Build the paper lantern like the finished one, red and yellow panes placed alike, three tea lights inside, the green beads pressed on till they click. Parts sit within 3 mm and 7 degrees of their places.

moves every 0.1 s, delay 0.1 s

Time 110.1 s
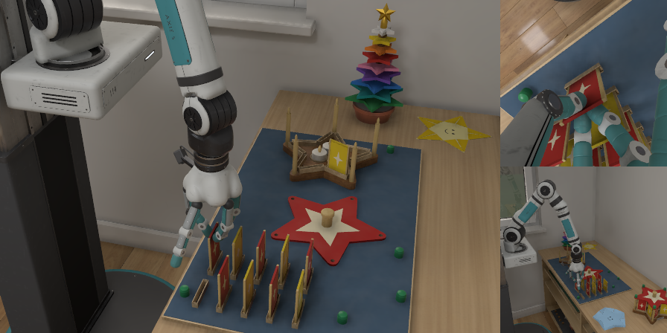C533 R484677469500600500596500474003t500491647i607466635m506507648r493508648l393466634e452523499

R499497500l504501503
R499486501
R500472502500501500500i498500501m496495497l502501502
R504459507500503500500
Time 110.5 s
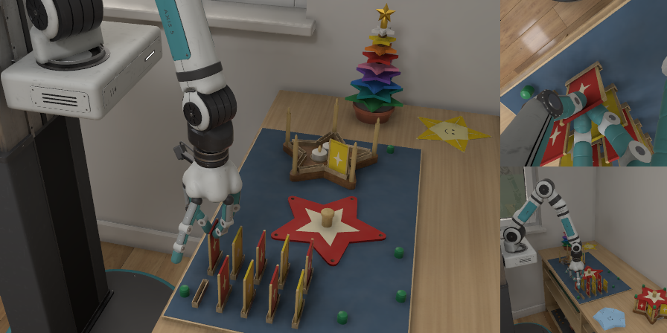C533 R484672470500600500596500473003t500491647i606466635m506507648r493508648l397466637e448519502

R509453515500504500500i497501502
R514456526500504500500i497501502
R519463534500505500500
R524471540501505500500
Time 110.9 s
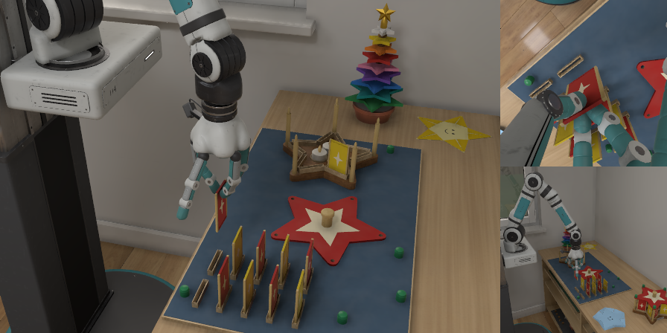C533 R490653480500600499594500467003t500491647i603467637m506507648r493508648l398467638e439510516

R526478544501505500500
R527484546501505500500
R527488547501505500500
R528492547501505500500
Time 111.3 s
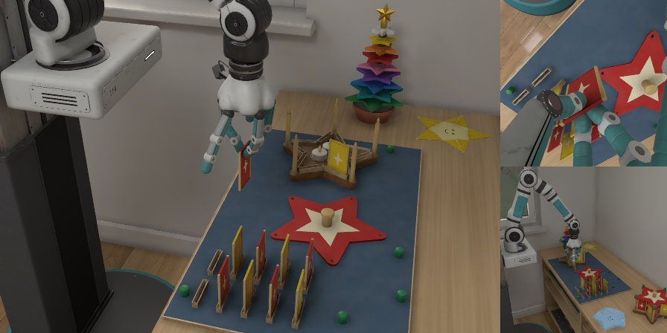C533 R501646499499600500592501460003t500491647i602467638m506507648r493508648l398467638e438508525

R528494548501505500500
R528496548501505499500
R528498548501505499500
R528499548501505500500
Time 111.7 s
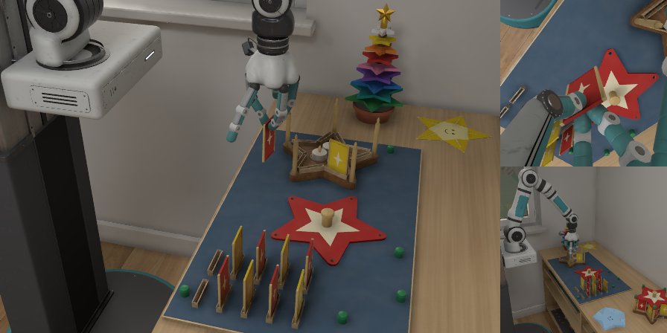C533 R513644520499600500588500453003t500491647i602467638m506507648r493508648l398467638e442509531

R528500548501505500500
R528500548501505499500
R528500548501505499500t500504498m495495496
R528500547501505500500
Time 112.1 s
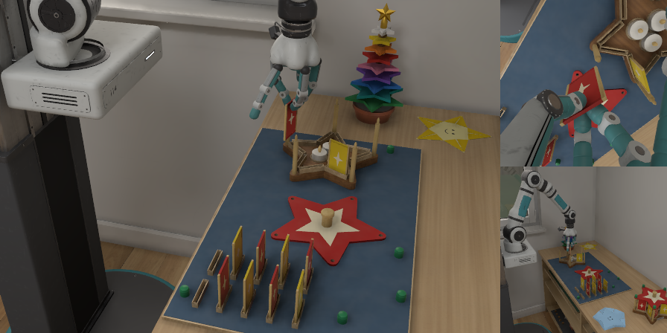C533 R526644541499600500584500446003t500491647i602467638m506507648r493508648l398467638e451513538

R527501547501505500500
R527501547501505499500
R527501547501505499500
R527502547500505499500
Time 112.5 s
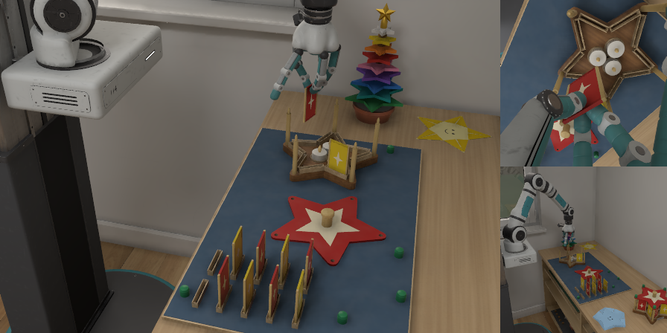C533 R538645562499600500580501440003t500491647i602467638m506507648r493507648l398467638e460519546

R526504545500504500500
R521506538501504500500
R515507527501503499500
R507504513
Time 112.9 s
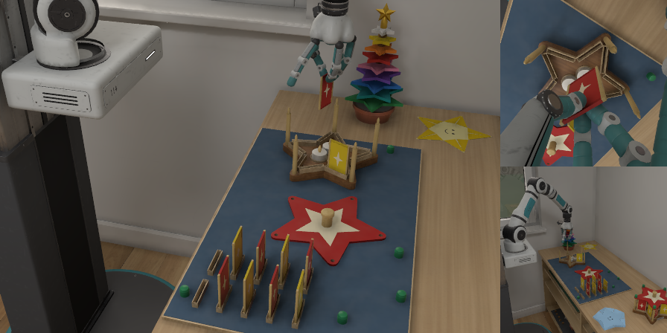C533 R548647578499600500576501435003t500491647i602467638m506507648r493507648l398467638e468526554

R501501503
hold
hold
hold
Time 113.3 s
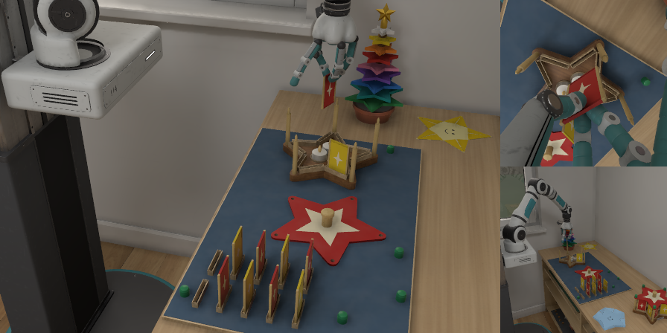C533 R549648579500600500576500435003t500491647i602467638m506507648r493507648l398467638e469527554

hold
R499505499501501500500
R499512499502502500500
R498524499
R498533499
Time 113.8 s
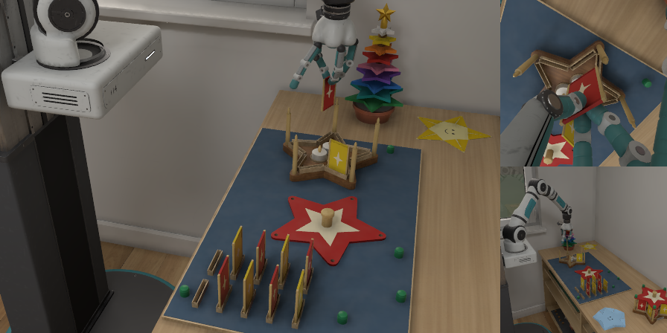C533 R549652579500600502575502434003t500491647i602467638m506507648r493507648l398467638e471529554

R499538499
R499536499
R498526499
R498516500500499500500
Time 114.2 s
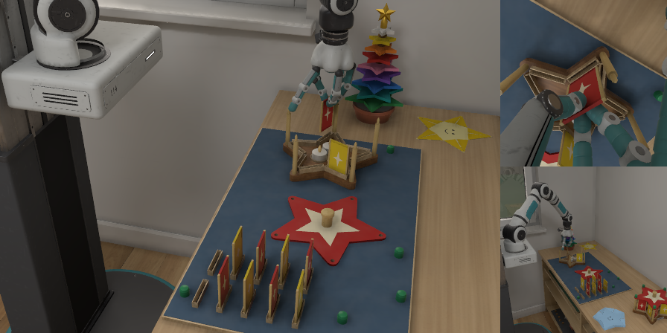C533 R548668579499600502575502434003t500491647i602467638m506507648r493507648l398467638e477536556

R498509500500496500500
R499506499500494500500
R499504499
R499503499
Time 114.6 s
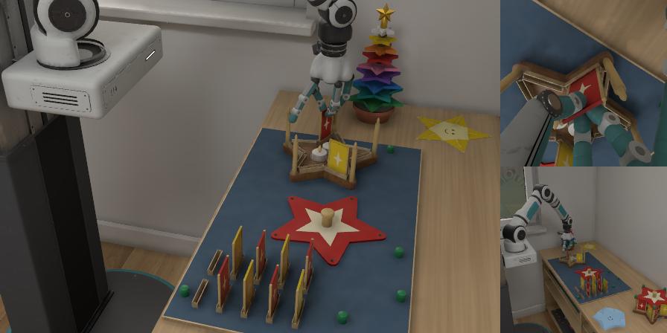C533 R548672579499600502579502438003t500491647i602467638m506507648r493507648l398467638e479538557

R499501500
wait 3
Rt500502499m498497498r502498499
Rt500501500m500499500r500499500
Rt500499500m500501500r500501500
Rm500501500r500501500
Rt500499499m501501499r499501499
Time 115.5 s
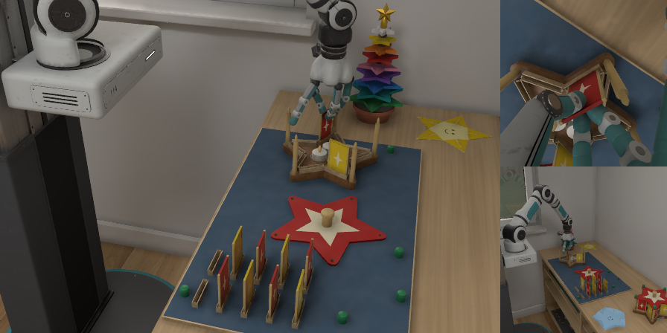C533 R548673579499600502579502438006t500489648i602467638m507508648r492508648l398467638e479539557

Rt500499499r499501499
Rt500496500m502502500r498503500
Rt500497500
Rt500498500i503499498m501502500r500502500l497499498
Rt500501499i507498495r501500499l493498495
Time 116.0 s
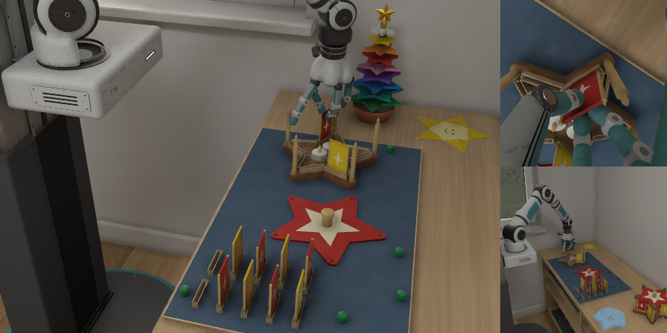C533 R548673579499600502579502438011t500486647i602467638m508510648r490511648l398467638e479539557

Rt500498500i508497494m501502499r500502499l492497493
Ri507498494m501503499l493498494
Rt500497500l495498495
Ri502499498
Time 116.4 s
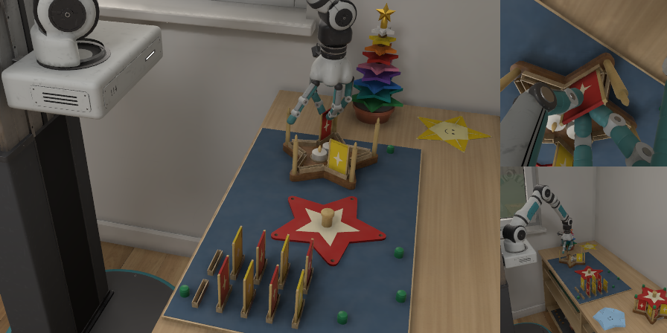C533 R548673579499600502579502438014t500485647i610464632m509512647r491512647l390464632e479539557

Ri504499496
Ri504499496l499500499
Ri503499497
hold
Ri502499498
R499493499i504499496
R499483499501499500500
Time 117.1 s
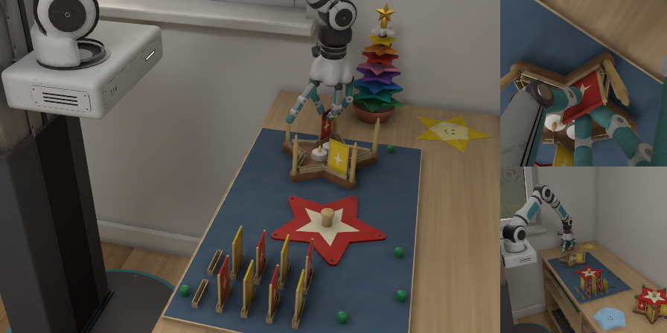C533 R548673579499600502579502438016t500484646i610464632m509513646r490513647l388464629e479538557

R495478492
R489479479500498500500
R484483466499496500500
R479488458500496500500
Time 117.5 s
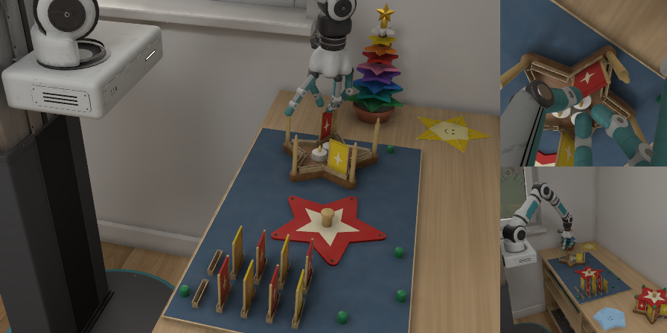C533 R546665574499600502580502441016t500484646i611464631m509513646r490513647l388464629e473531552

R477492453500496500500
R476494452500495500500
R476496452499495500500
R476497452499496500500
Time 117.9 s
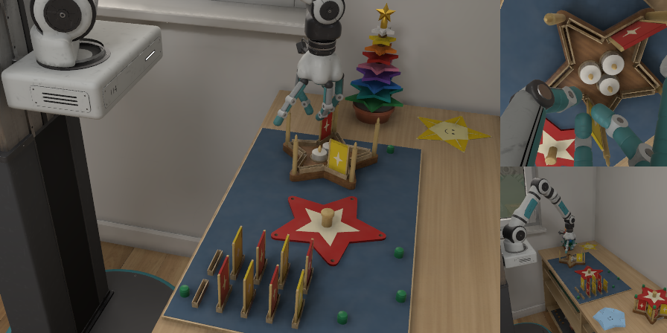C533 R536662554499600502584502446016t500484646i611464631m509513646r490513647l388464629e467523542

R476498452499496500500
R476498452499496500500
R476498452499495500500
R476498452500495500500
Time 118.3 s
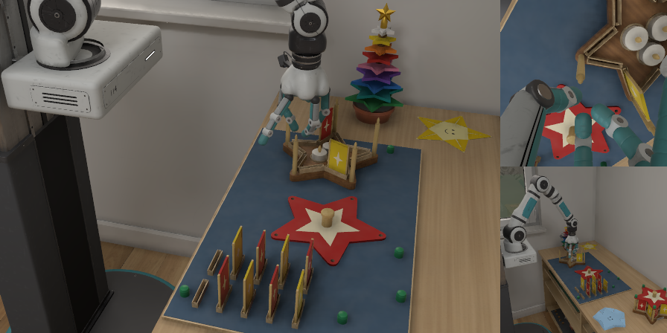C533 R526661533499600502588501452016t500484646i611464631m509513646r490513647l388464629e461519533

R476499452500496500500
R477500452499496500500
R476500453499496500500
R476500453499496500500
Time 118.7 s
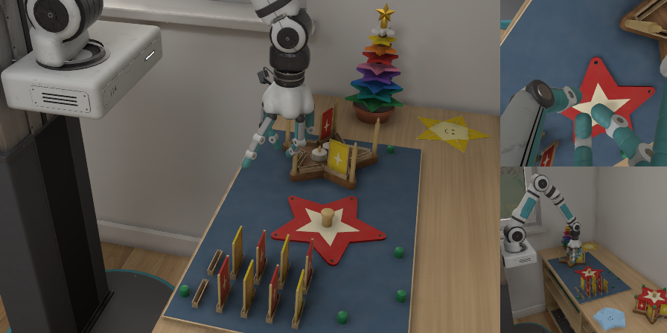C533 R517661513500600502591501458016t500484646i611464631m509513646r490513647l388464629e456517525

R476501452499495500500
R476502452499495500500
R476503452499496500500
R476503452499496501500
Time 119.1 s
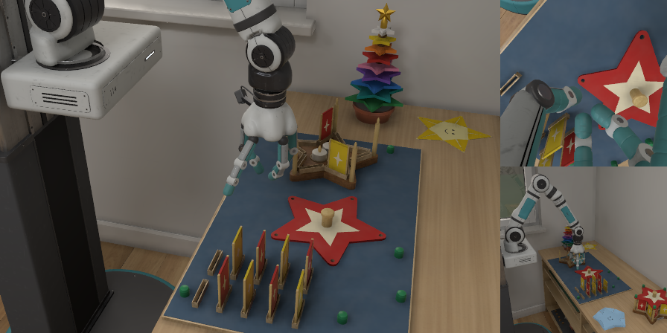C533 R507662492500600501593501464016t500484646i611464631m509513646r490513647l388464629e452516516

R477505453499496501500
R477508453499496500500
R480512460499496500500
R485515471499496500500
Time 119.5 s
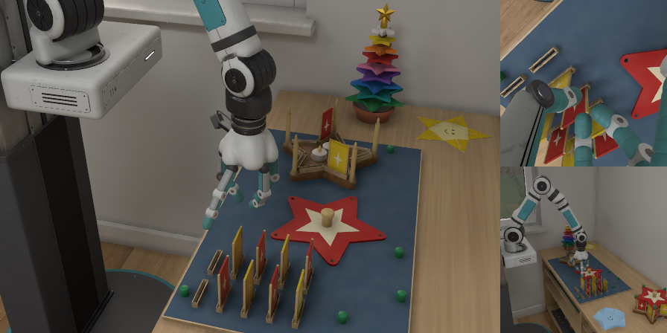C533 R497665472500600501595501470016t500484646i611464631m509513646r490513647l388464629e451519505

R491513484
R496506494
hold
hold
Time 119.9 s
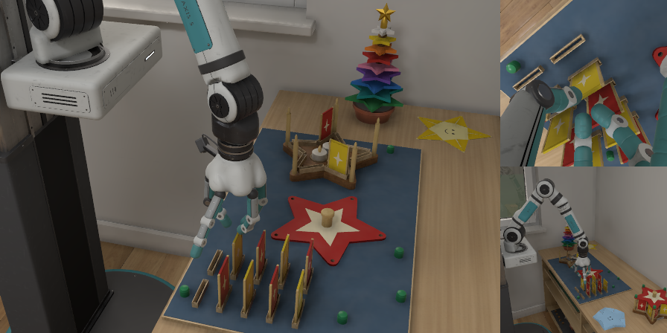C533 R494669466499600501596501473016t500484646i611464631m509513646r490513647l388464629e452521502

hold
hold
hold
R500499501
hold
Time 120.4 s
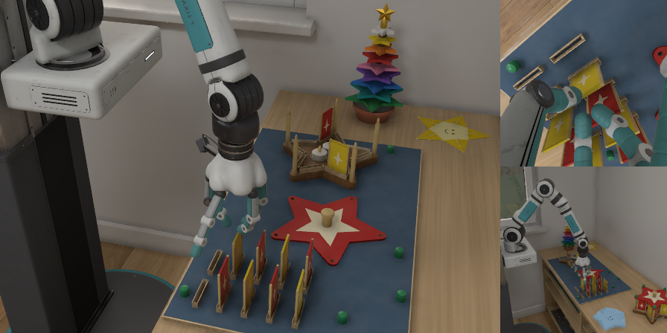C533 R494669466499600500596501473016t500484646i611464631m509513646r490513647l388464629e452521502

hold
hold
R499504499
R500509499
R500512500500499500500
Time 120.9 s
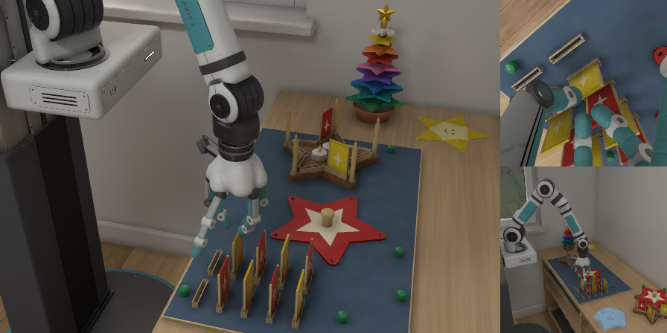C533 R494671466499600500596501473016t500484646i611464631m509513646r490513647l388464629e453522501

R499513500
R499511500
R499509500
R499505501
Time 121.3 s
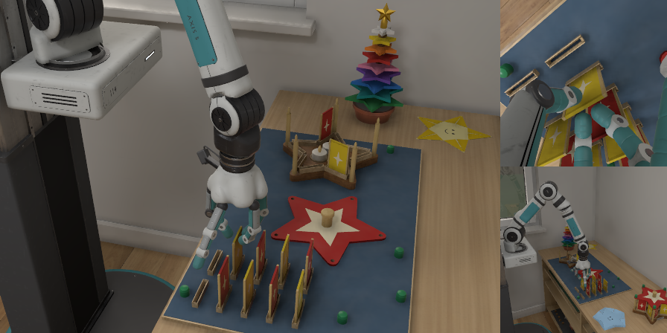C533 R495676466499600500596501474016t500484646i611464631m509513646r490513647l388464629e456525499

R499502501
hold
R499500500
Rt500503500i502499498m498497500r503497500
Rt500505500m498496500r504496500
Rm497496500r504496500
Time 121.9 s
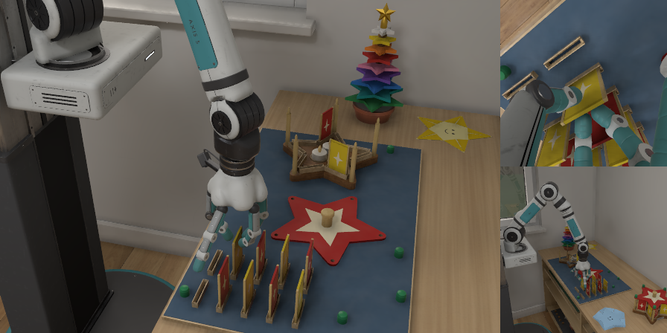C533 R494677466499600500596501474014t500485647i611464631m509512647r491512647l388464629e456526498

Rt500505500m497496500r504495499
Rt500505500m497496500r504495500
Rt500505500m496495500r504494502
Rt500500499m495494502
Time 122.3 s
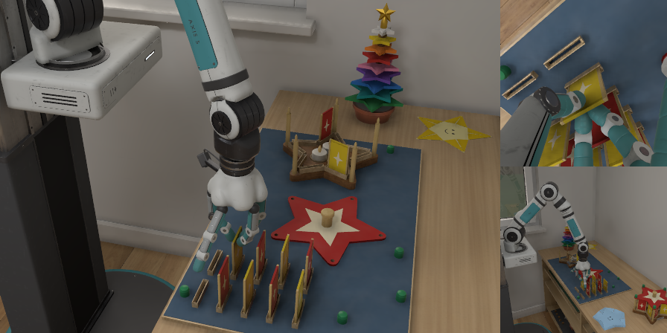C533 R494677466499600500596501474004t500490647i611464631m507509648r494508648l388464629e456526498

Rt500503498m497497497r503496496
Rt500504497i499500501m496496495r504495493l503501503
Ri497501502l504501503
R499499500i497501503m497498496l504501504
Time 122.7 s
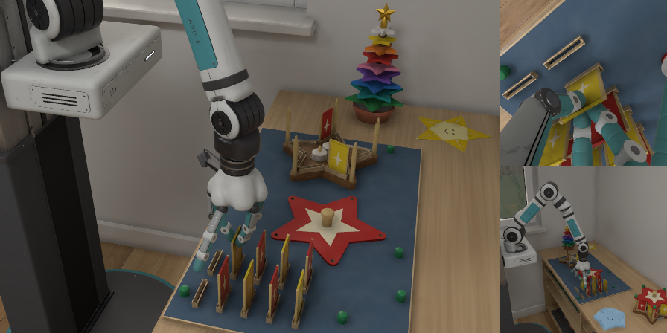C533 R494677466499600500596501474003t500490647i611464631m506507648r494506648l389464630e456526498

Ri497501502l505501504
Ri495501504
Ri496501503l506502505
Ri496501503l505502504
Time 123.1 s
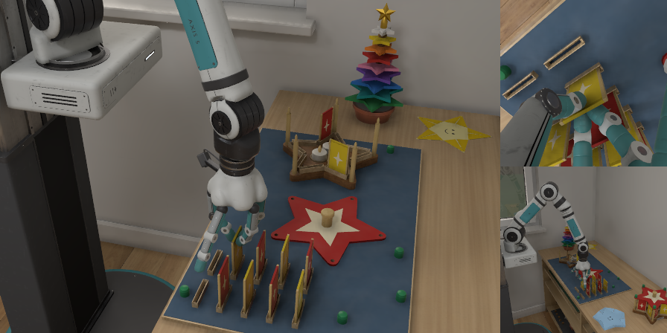C533 R494677466499600500596501474003t500491647i606465635m507508647r494507647l394465635e456526498

R499492500
R499481500i498501502
R500467503500501500500
R503456508500502500500
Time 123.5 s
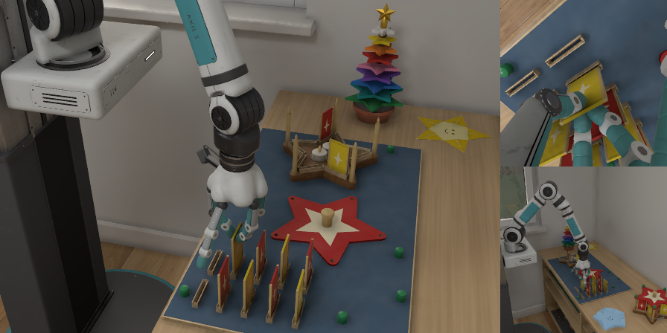C533 R494672466499600500596501473003t500491647i604466637m507508647r494507647l398467638e452521502

R506451515500502500500i502499498
R510454524500502500500
R513461532500502500500
R516468539501502500500i500501500
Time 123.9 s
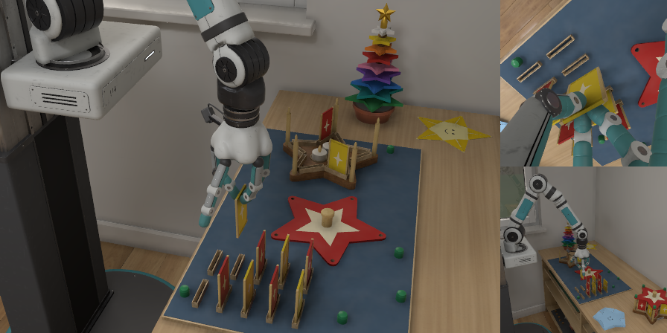C533 R498652474500600500596500470003t500491647i604466636m507508647r494507647l398467638e443512515

R518475543501502500500i498501502
R519480545501502500500
R519485547501502500500
R520489548501502500500i502499498
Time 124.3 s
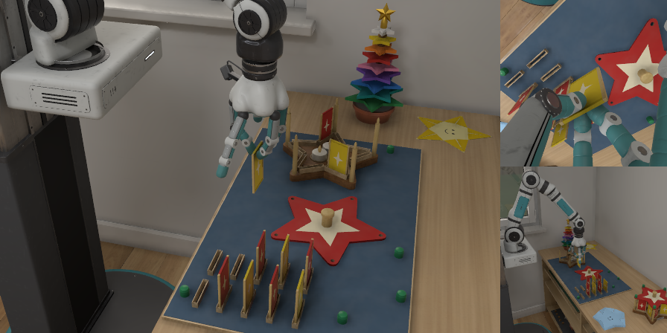C533 R506642493499600500595501467003t500491647i604466637m507508647r494507647l398467638e439509524

R520492549501502500500
R520494549501502500500
R520496549501502499500
R520498549501502499500
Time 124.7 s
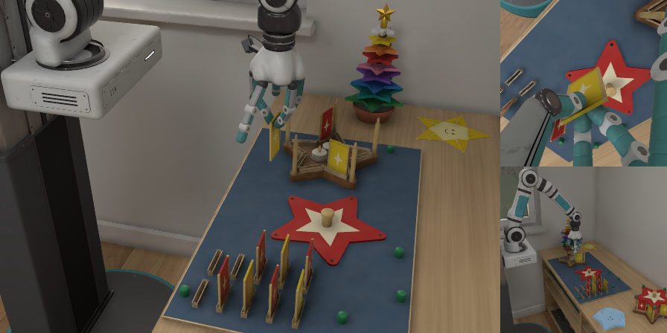C533 R515639514499600500593501465003t500491647i603467638m507508647r494507647l398467638e441509531

R520500548501502500500
R520502548501502500500
R520505548501502499500
R520509547500502499500
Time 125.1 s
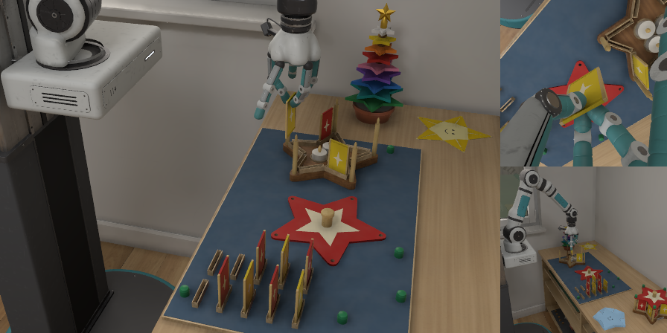C533 R524640536499600500592501462003t500491647i602467638m507508647r494507647l398467638e448511537

R516514539
R510519527501501500500
R505516513
R501508504
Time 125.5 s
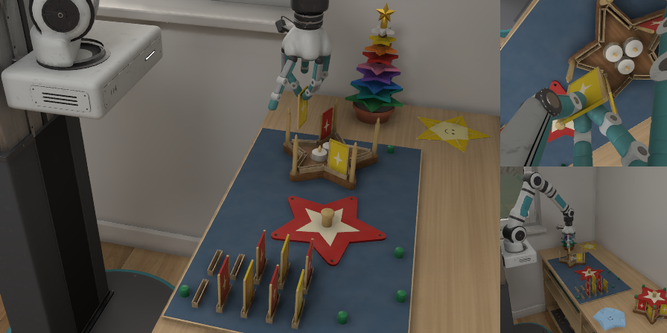C533 R531647551499600500591501460003t500491647i602467638m507508647r494507647l398467638e456516542

hold
hold
hold
hold
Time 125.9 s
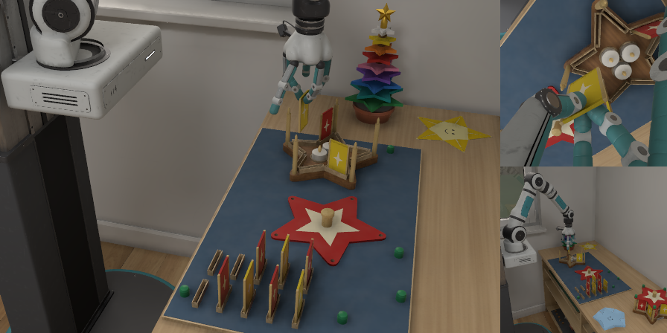C533 R531648551499600500592501460003t500491647i602467638m507508647r494507647l398467638e457516542

hold
R498499498
hold
hold
hold
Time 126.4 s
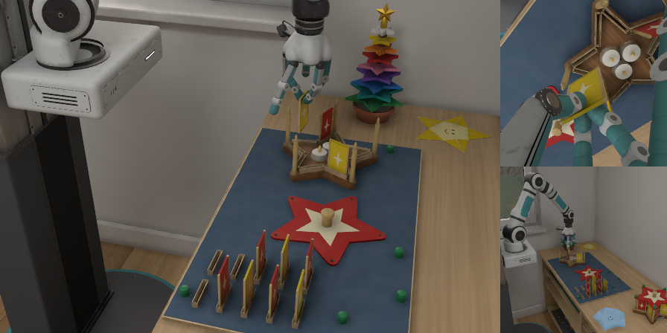C533 R531648551499600500591501460003t500491647i602467638m507508647r494507647l398467638e457516542

R499505500501499501500
R499513500501498501500
R499525500501498501500
R499533500
